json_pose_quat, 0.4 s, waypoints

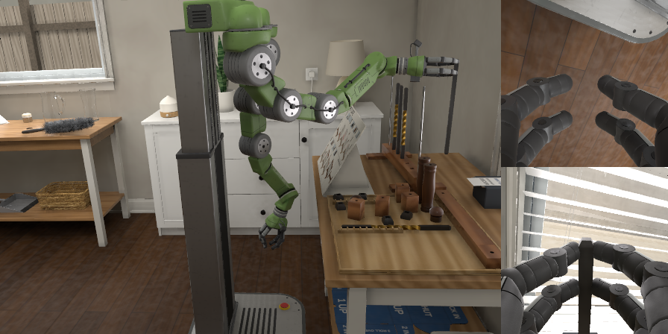R 743 135 1209, 98 -21 -5, -19 -95 25, 6, tips 18 -9 146, 18 13 147, -18 11 146, -18 -11 146. L 75 289 459, -36 -2 -93, -88 -33 34, 20, tips 18 18 146, 18 -18 146, -18 -18 146, -18 18 146. Base. Camera 215 -1469 1402, -11 94 -31, 99 10 -5
{"right": {"position": [0.743, 0.135, 1.209], "rotation": [0.157, 0.725, 0.016, 0.671], "gripper": 0.006, "thumb": [0.018, -0.009, 0.146], "index": [0.018, 0.013, 0.147], "middle": [-0.018, 0.011, 0.146], "ring": [-0.018, -0.011, 0.146]}, "left": {"position": [0.075, 0.289, 0.459], "rotation": [0.112, 0.802, -0.568, -0.143], "gripper": 0.020, "thumb": [0.018, 0.018, 0.146], "index": [0.018, -0.018, 0.146], "middle": [-0.018, -0.018, 0.146], "ring": [-0.018, 0.018, 0.146]}, "base": [0.000, 0.000, 0.000]}

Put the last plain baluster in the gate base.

{"right": {"position": [0.656, 0.267, 1.165], "rotation": [0.005, 0.705, 0.024, 0.709], "gripper": 0.000, "thumb": [0.018, 0.020, 0.128], "index": [0.018, -0.031, 0.117], "middle": [-0.018, -0.029, 0.117], "ring": [-0.018, 0.028, 0.119]}, "left": {"position": [0.075, 0.288, 0.459], "rotation": [0.112, 0.803, -0.568, -0.143], "middle": [-0.018, -0.019, 0.147], "ring": [-0.018, 0.019, 0.147]}}
